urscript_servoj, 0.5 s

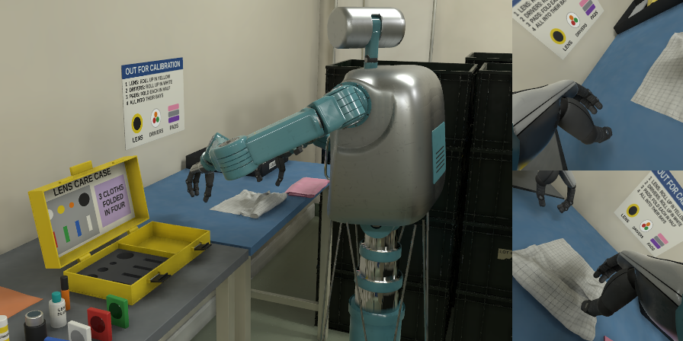R joints 38 30 -61 128 3 -92 61, 424 -83 900, 13 2 -99, 98 11 14, 51, tips 15 14 124, 21 80 125, 4 80 126. L joints 66 45 -78 104 36 -52 48, 547 158 894, 11 -4 -99, -93 36 -11, 40, tips 14 -20 124, 21 -74 125, 4 -75 125. Torso joints 325. Base. Camera -439 1684 1462, 44 -86 -26, -89 -46 1
servoj([0.6575, 0.5149, -1.0718, 2.2379, 0.0596, -1.6046, 1.0700]) # right
rq_move(120) # right
set_thumb([0.015, 0.014, 0.124]) # right
set_index([0.021, 0.080, 0.125]) # right
set_middle([0.004, 0.080, 0.126]) # right
servoj([1.1433, 0.7881, -1.3547, 1.8068, 0.6302, -0.9081, 0.8291]) # left
rq_move(150) # left
set_thumb([0.014, -0.020, 0.124]) # left
set_index([0.021, -0.074, 0.125]) # left
set_middle([0.004, -0.075, 0.125]) # left
set_torso([0.325])
set_base([0.000, 0.000, 0.0000])

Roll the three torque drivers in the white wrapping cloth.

servoj([0.6111, 0.4305, -1.1704, 2.2471, -0.1414, -1.6543, 1.1237]) # right
rq_move(103) # right
set_thumb([0.015, 0.011, 0.124]) # right
set_index([0.021, 0.083, 0.125]) # right
set_middle([0.004, 0.083, 0.126]) # right
servoj([1.1433, 0.8978, -1.3917, 1.8307, 0.7619, -0.6808, 0.5981]) # left
rq_move(149) # left
set_thumb([0.015, -0.020, 0.124]) # left
